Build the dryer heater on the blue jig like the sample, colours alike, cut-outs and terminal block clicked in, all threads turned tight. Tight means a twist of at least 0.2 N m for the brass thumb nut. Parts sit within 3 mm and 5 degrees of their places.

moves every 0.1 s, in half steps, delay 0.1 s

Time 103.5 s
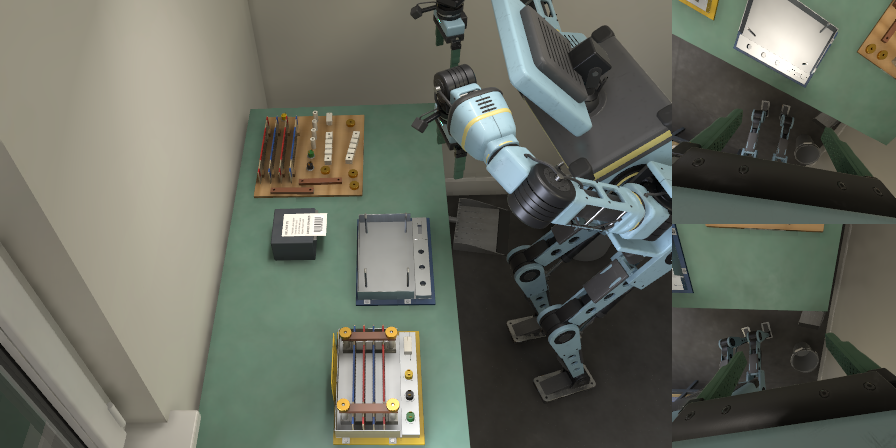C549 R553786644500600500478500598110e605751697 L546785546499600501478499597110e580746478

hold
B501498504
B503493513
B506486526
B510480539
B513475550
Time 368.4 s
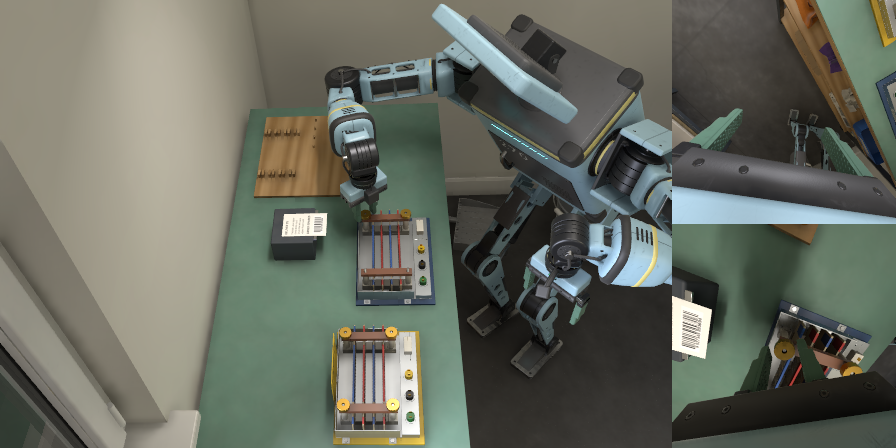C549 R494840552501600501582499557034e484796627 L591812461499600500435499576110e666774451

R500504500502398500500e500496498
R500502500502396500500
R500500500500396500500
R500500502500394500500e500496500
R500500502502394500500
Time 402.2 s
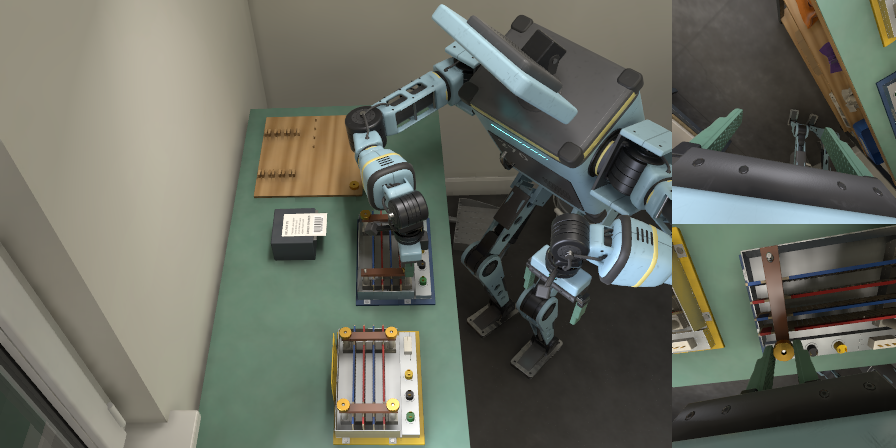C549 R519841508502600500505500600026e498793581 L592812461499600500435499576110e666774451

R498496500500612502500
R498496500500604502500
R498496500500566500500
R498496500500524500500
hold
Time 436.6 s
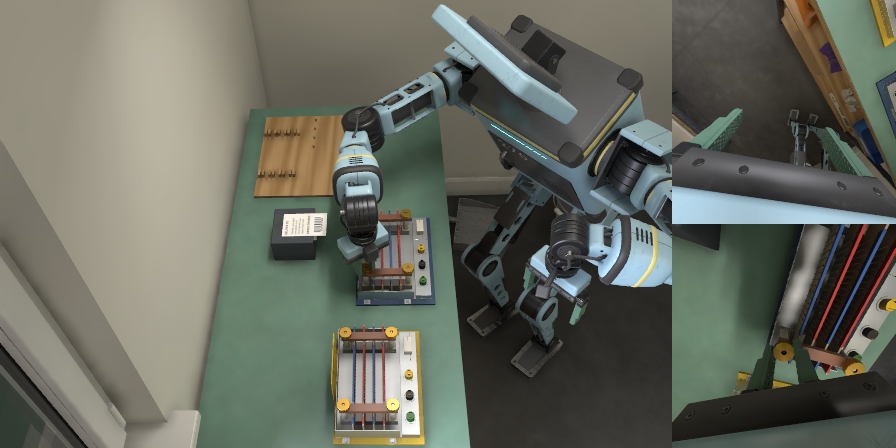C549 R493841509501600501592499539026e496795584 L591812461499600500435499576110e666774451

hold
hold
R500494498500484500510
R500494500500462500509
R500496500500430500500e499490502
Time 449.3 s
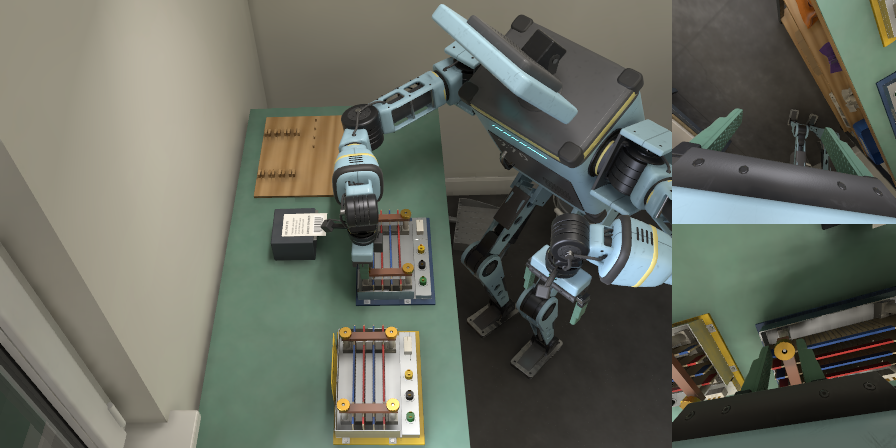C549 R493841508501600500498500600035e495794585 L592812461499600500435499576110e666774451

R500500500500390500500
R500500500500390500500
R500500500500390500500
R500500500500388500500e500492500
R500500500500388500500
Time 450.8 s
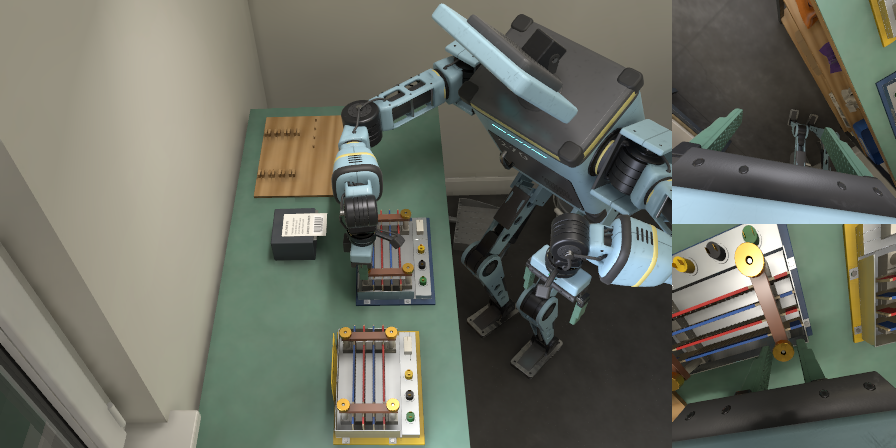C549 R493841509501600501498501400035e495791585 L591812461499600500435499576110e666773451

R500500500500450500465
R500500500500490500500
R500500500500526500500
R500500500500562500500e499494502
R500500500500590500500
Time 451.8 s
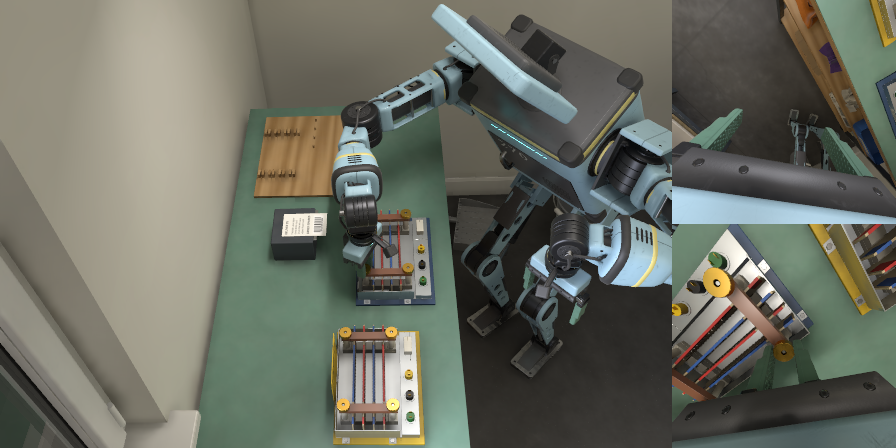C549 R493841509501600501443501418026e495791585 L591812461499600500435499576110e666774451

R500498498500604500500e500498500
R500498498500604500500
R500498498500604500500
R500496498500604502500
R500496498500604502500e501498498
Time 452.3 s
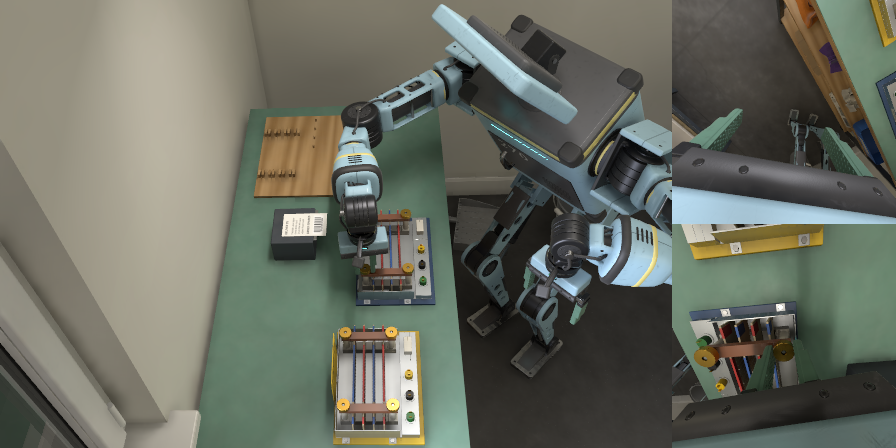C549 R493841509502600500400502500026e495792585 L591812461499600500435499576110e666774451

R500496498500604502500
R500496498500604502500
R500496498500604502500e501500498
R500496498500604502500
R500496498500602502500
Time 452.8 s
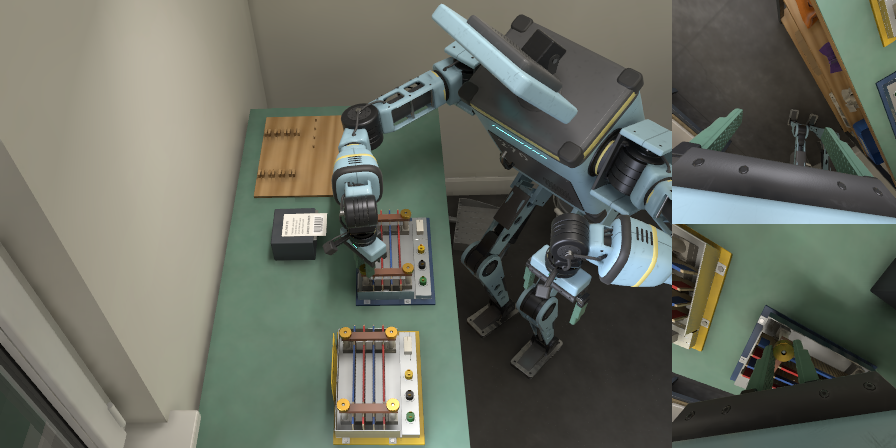C549 R493841509502600501444501583026e495793585 L591812461499600500435499576110e666774451

R500494498500602502500e501498498
R500494498500604502500
R500494498500606502500
R500494498500608502500e501500498
R500496498500610500500
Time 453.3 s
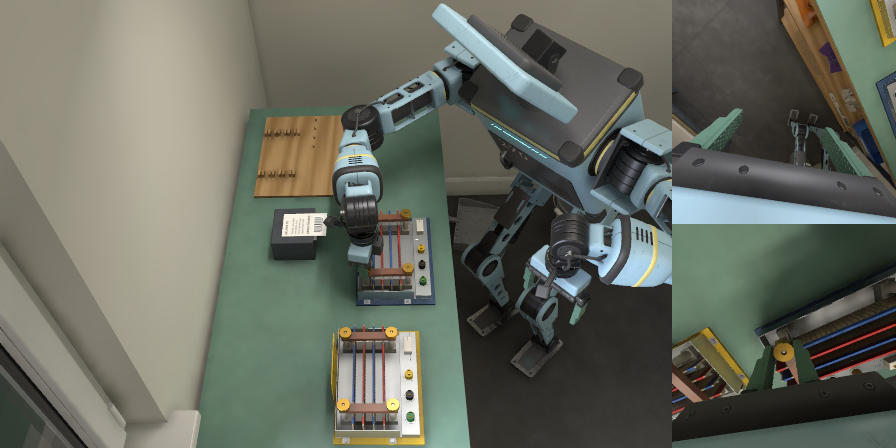C549 R493841509501600500535499594027e496794585 L591812461499600500435499576110e666773451

R500496498500612500500
R500496498500608500500e500502502
R500496500500570500500
R498498500
R500498500500504500500
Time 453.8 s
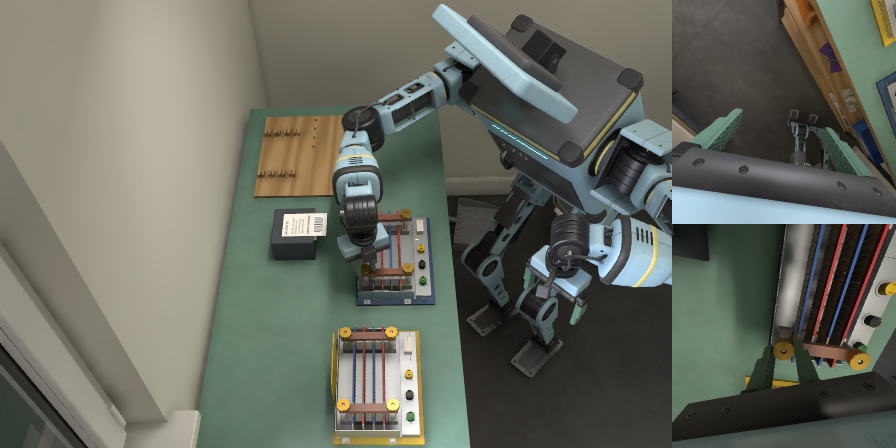C549 R493841508502600500595498531026e496795584 L591812461499600500435499576110e666774451

hold
hold
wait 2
R500498500500500500512
hold
hold
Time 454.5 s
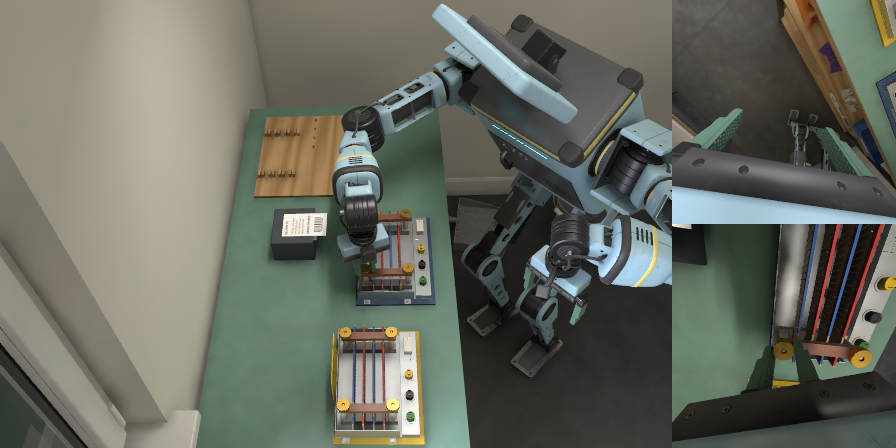C549 R493841508501600500595499530034e496795584 L591812461499600500435499576110e666774451

hold
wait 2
R500482500
R500460500
R502432501500498500500
R507418504500494502500
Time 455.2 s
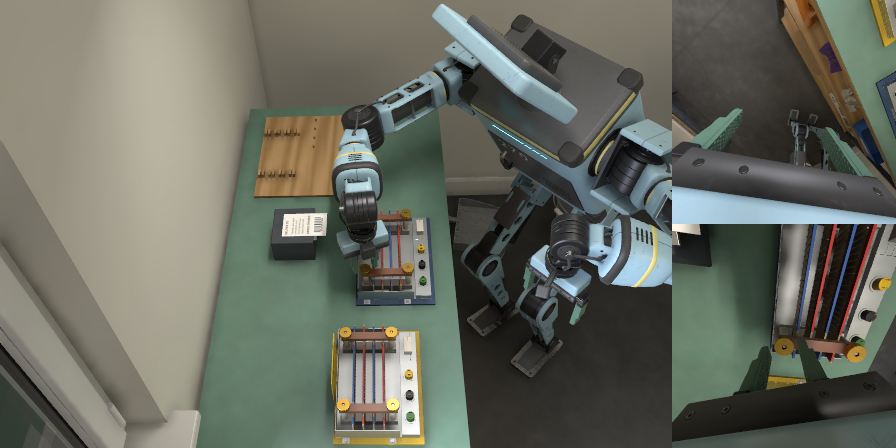C549 R493837508501600500595499530038e496793584 L591812461499600500435499576110e666774451

R516424504500482502500
R527444508500468500540e499456502
R535462510500462500540e496452509
R538468511500462500540e498460507
R542476512502462500540e500462508
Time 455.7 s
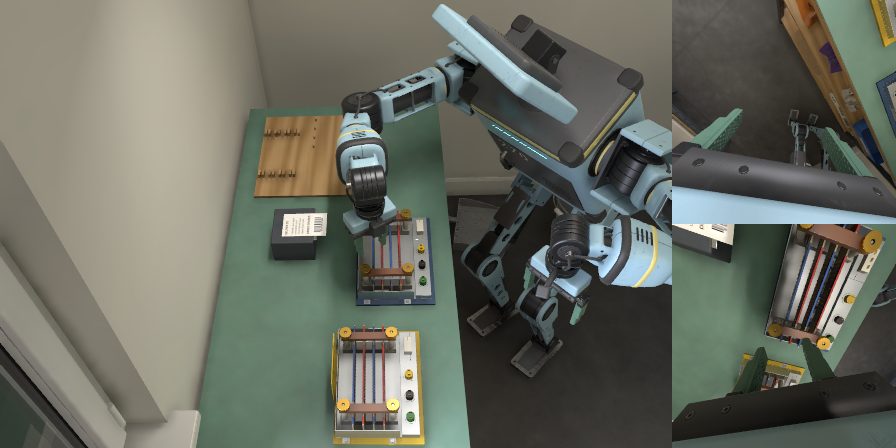C549 R498819510501600500587500549056e496782584 L591812461499600500435499576110e666774451

R544480511502462500540e500468508
R546480511500462500500e500478506
R547486513500462500500e501484504
R547480513500462498500e503472503
R545484513500462498500e502480501
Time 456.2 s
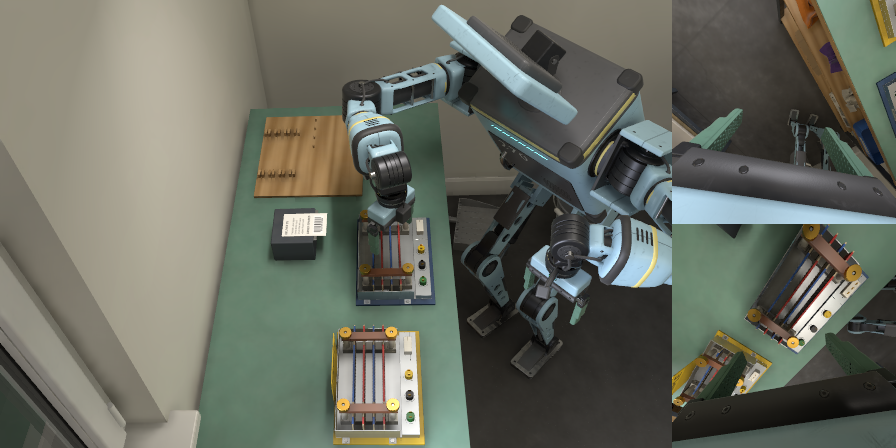C549 R510814513500600500564500577110e496774586 L591812461499600500435499576110e666774451

R547484513500462500500e502488501
R547484513500462500500e503492497
R546484511500462500500e506492492
R544484509500464500500e506494492
R540488510502470500500e507490494
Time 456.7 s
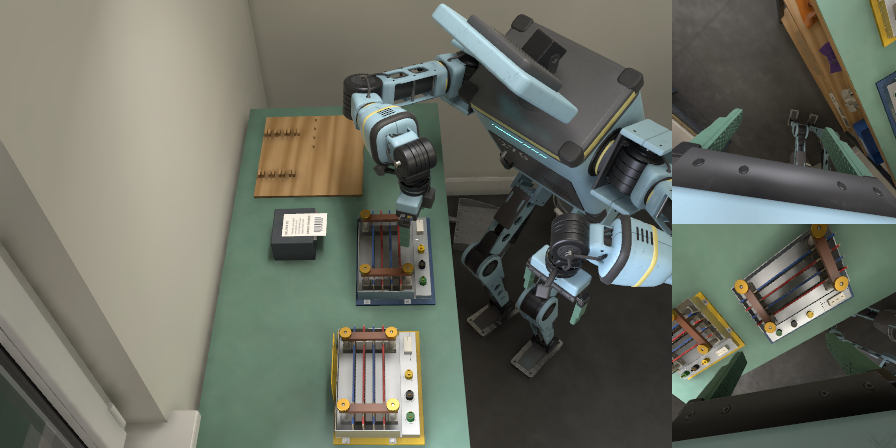C549 R523809516500600500533500594110e497770586 L591812461499600500435499576110e666774451

R535488510502478500500e508478498
R527490508500486500500e505478503
R520492505e505478503
R511496503500498498500
R506498500
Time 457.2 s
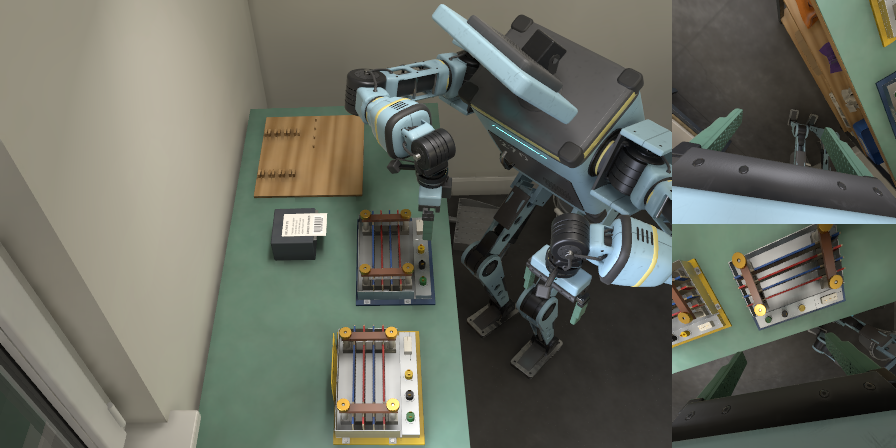C549 R532806518500600500515500599110e498765585 L591812461499600500435499576110e666774451

R502500500
hold
hold
hold
hold
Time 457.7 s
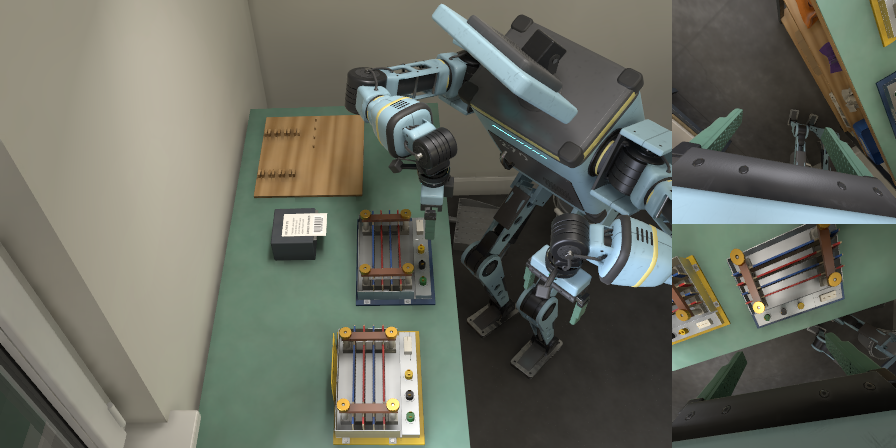C549 R533806518501600500515500599110e498765585 L591812461499600500435499576110e666774451

hold
hold
hold
hold
hold
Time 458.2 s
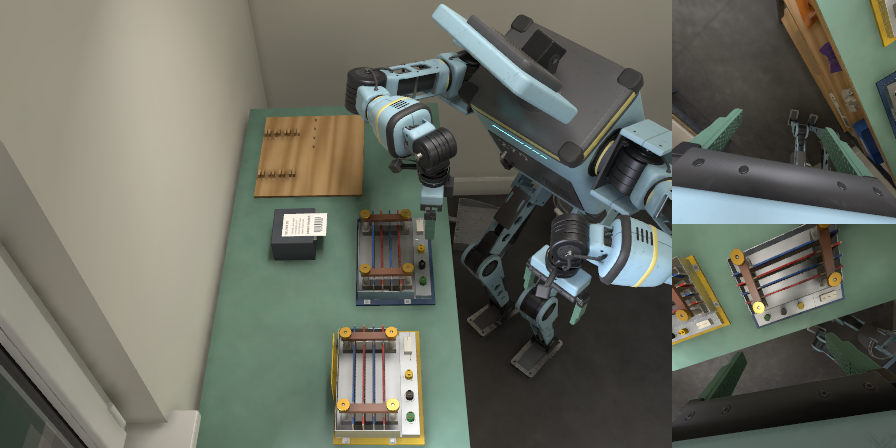C549 R532806518501600500515500599110e498765585 L591812461499600500435499576110e666774451

done
